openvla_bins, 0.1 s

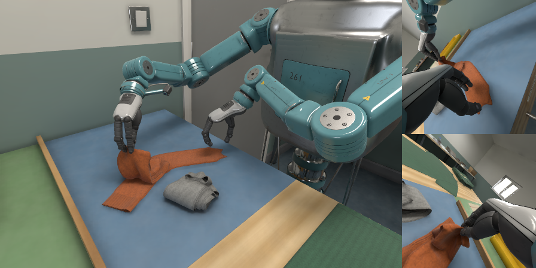R -183 34 578, -4 98 21, -13 21 -97, 0, tips 16 38 125, 22 51 126, 4 47 126. L 56 19 735, -5 89 46, 96 -8 26, 44, tips 15 -17 125, 21 -76 125, 4 -77 126. Base. Camera 1216, 2 -88 -47

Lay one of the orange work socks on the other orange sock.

125 144 125 128 123 127 1 128 128 128 128 128 128 128 128 128 128 128 128 128 128 128 119 128 128 128 128 128 128 128 128 128 128 128 128
